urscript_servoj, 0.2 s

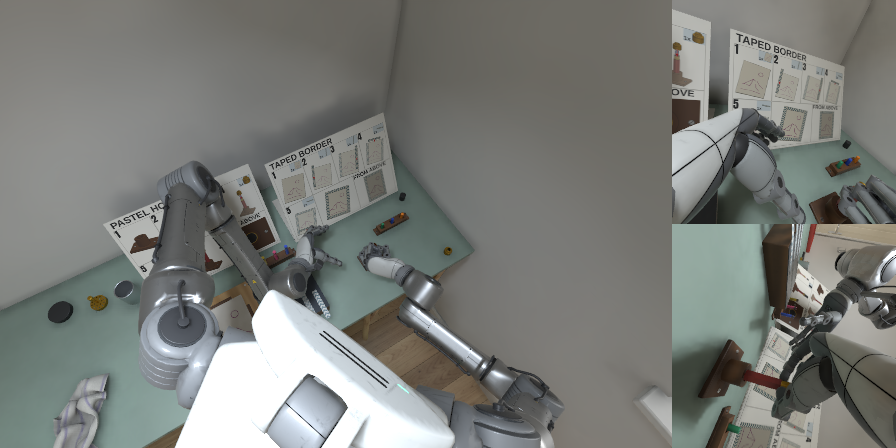R joints 17 34 -62 103 3 -9 -43, 554 -2 97, 86 30 -42, -30 95 7, 1, tips 18 38 122, 21 63 123, 7 49 68, -11 47 60. L joints 66 43 -134 118 -22 -85 -156, 513 123 114, 50 -59 -64, -77 -64 -1, 104, tips 9 10 133, 25 -112 135, 6 -113 135, -11 -113 131. Torso joints 822. Base. Camera 57 -23 1139, 46 13 -88, 28 -96 0
servoj([0.3038, 0.5906, -1.0757, 1.7975, 0.0570, -0.1585, -0.7434]) # right
rq_move(251) # right
set_thumb([0.018, 0.038, 0.122]) # right
set_index([0.021, 0.063, 0.123]) # right
set_middle([0.007, 0.049, 0.068]) # right
set_ring([-0.011, 0.047, 0.060]) # right
servoj([1.1567, 0.7452, -2.3323, 2.0559, -0.3857, -1.4873, -2.7235]) # left
rq_move(0) # left
set_thumb([0.009, 0.010, 0.133]) # left
set_index([0.025, -0.112, 0.135]) # left
set_middle([0.006, -0.113, 0.135]) # left
set_ring([-0.011, -0.113, 0.131]) # left
set_torso([0.822])
set_base([0.000, 0.000, 0.0000])

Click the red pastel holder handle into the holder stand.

servoj([0.3032, 0.5858, -1.0794, 1.7810, 0.0616, -0.1520, -0.7444]) # right
rq_move(255) # right
set_thumb([0.020, 0.062, 0.112]) # right
set_index([0.023, 0.041, 0.110]) # right
set_middle([0.007, 0.049, 0.067]) # right
servoj([1.1588, 0.7465, -2.3318, 2.0564, -0.3839, -1.4841, -2.7237]) # left
set_torso([0.821])
set_base([0.000, 0.000, 0.0002])
